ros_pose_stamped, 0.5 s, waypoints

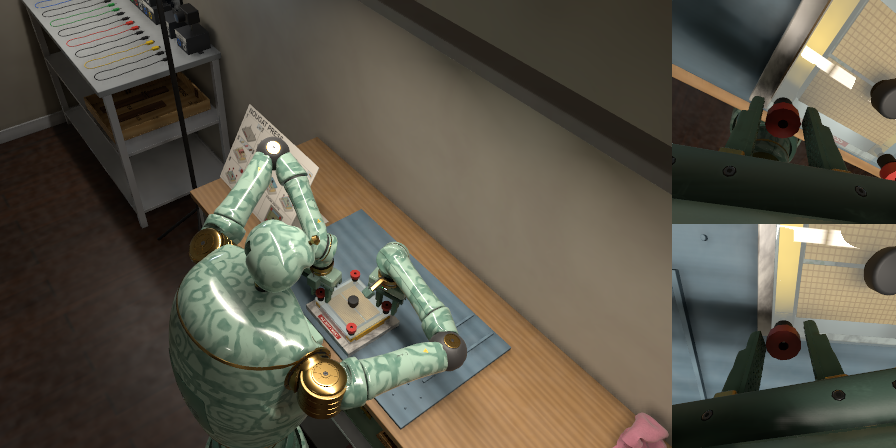R 449 -36 954, 0 0 -100, -31 95 0, 39. L 322 108 953, 1 0 -100, 31 -95 0, 39. Base. Camera -317 -775 2354, 43 55 -71, 80 -59 2
right_pose: {position: {x: 0.4490, y: -0.0365, z: 0.9544}, orientation: {x: 0.156, y: -0.988, z: 0.000, w: 0.000}}
right_gripper: {position: 0.0387}
left_pose: {position: {x: 0.3224, y: 0.1083, z: 0.9532}, orientation: {x: -0.988, y: -0.154, z: -0.003, w: 0.001}}
left_gripper: {position: 0.0388}
base: {forward: 0.0000, left: 0.0000, turn_left: 0.000}

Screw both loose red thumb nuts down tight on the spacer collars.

right_pose: {position: {x: 0.4485, y: -0.0370, z: 0.9540}, orientation: {x: -0.169, y: -0.986, z: -0.003, w: -0.002}}
right_gripper: {position: 0.0177}
left_pose: {position: {x: 0.3221, y: 0.1089, z: 0.9530}, orientation: {x: -0.985, y: 0.170, z: 0.000, w: 0.002}}
left_gripper: {position: 0.0178}
base: {forward: 0.0002, left: -0.0004, turn_left: 0.000}
